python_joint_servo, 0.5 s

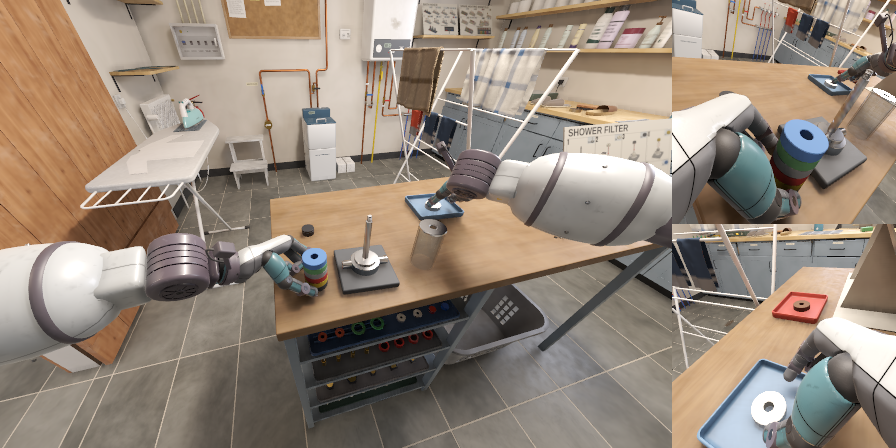R joints 118 61 -89 108 -143 80 -45, 858 -376 908, 54 20 -82, 33 -94 -1, 39, tips 22 17 153, 22 98 155, 9 54 93. L joints 106 64 -86 133 57 -29 85, 584 26 886, -17 -74 -65, -98 22 1, 24, tips 21 -27 153, 22 -88 154, 9 -56 78. Torso joints 322. Base. Camera 254 -5 1286, 80 -4 -60, -5 -100 0
right.servo_j([2.064, 1.063, -1.547, 1.876, -2.490, 1.403, -0.787])
right.gripper.move(0.039)
right.move_thumb(0.022, 0.017, 0.153)
right.move_index(0.022, 0.098, 0.155)
right.move_middle(0.009, 0.054, 0.093)
left.servo_j([1.850, 1.121, -1.508, 2.318, 0.990, -0.509, 1.491])
left.gripper.move(0.024)
left.move_thumb(0.021, -0.027, 0.153)
left.move_index(0.022, -0.088, 0.154)
left.move_middle(0.009, -0.056, 0.078)
torso.move(0.322)
base.move(0.000, 0.000, 0.000)

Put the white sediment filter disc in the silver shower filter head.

right.servo_j([2.051, 1.041, -1.550, 1.857, -2.503, 1.397, -0.776])
right.move_index(0.022, 0.099, 0.155)
left.servo_j([1.850, 1.122, -1.508, 2.318, 0.992, -0.509, 1.490])
left.gripper.move(0.009)
left.move_thumb(0.024, -0.058, 0.144)
left.move_index(0.027, -0.057, 0.145)
